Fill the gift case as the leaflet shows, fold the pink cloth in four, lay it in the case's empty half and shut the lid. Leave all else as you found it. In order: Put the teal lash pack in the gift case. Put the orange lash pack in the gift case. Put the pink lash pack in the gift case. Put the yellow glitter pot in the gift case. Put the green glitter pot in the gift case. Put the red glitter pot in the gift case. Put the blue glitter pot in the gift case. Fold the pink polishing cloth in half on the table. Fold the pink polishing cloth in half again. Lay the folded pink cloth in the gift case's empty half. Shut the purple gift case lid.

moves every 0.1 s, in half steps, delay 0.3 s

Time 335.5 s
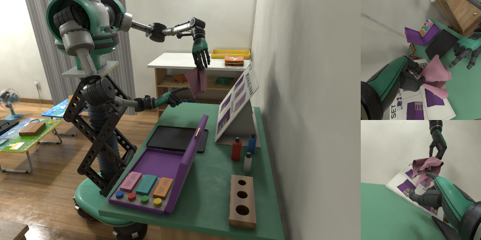C526 R500621543586550498550414499023t548549615i525638603m506535569r492528570l484529578e420578474 L525573545526596492524502597000t517456621i521442625m504443625r487447621l472445609e467542634

R524488499m500502499r499501498
R524488501m500501499r499501498l504501497
R516492500m500501498r499501497
Rm500501498l504501497
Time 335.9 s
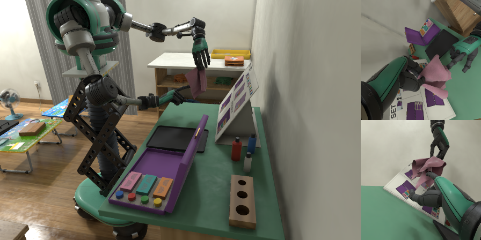C526 R506619543586550498550414499024t548549615i525638603m506537567r492530568l484529577e422577474 L525573545526596492524502597000t517456621i521442625m504443625r487447621l472445609e467542634

Rr499501498l504501497
Rm500502499r499501498l504501497
Rm500502499r499501498l504501497
Rr500501498
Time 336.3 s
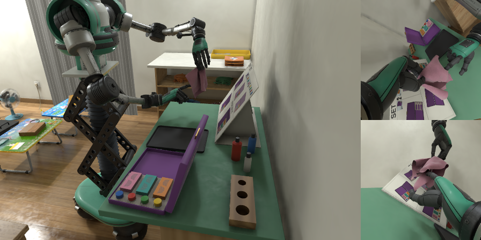C526 R509618543586550498550414500024t548549615i525638603m506538565r491532565l484529575e423577474 L525573545526596492524502597000t517456621i521442625m504443625r487447621l472445609e467542634

Rr500501498l503501497
Rr499501498
Rr499501498l503501498
R500496500r499501498l503501498
R502488500500498500500r500501499l502501498
R502480498500494500500r500502499l502501498
R499476496500492502500r499501499l502501498
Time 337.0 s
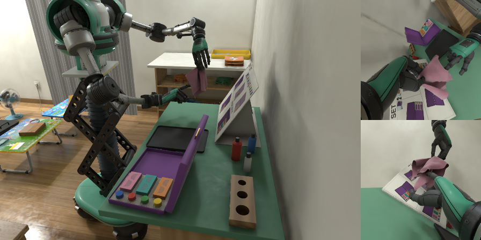C526 R509618543586550498550414500025t548549615i525638603m505540564r491536561l485530571e423577474 L525573545526596492524502597000t517456621i521442625m504443625r487447621l472445609e467542634

R495476493500490502500r499501499l502501498
R489474493501488504500l502501498e501478462
R483474490501486506500l502501498e498472455
R479476489499486508500l502501498
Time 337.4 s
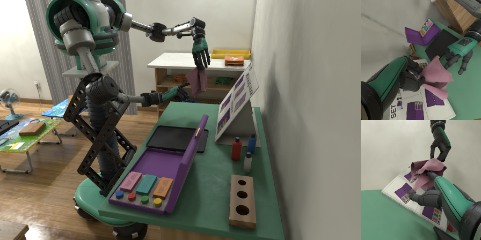C526 R509614543586551502551414502025t548549615i525638603m505540564r490538559l485530569e423574469 L525573545526596492524502597000t517456621i521442625m504443625r487447621l472445609e467542634

R479476489499486508500l502501498
R479476487499488510500
R477474487499488510500l501501498
R477474487499488510500
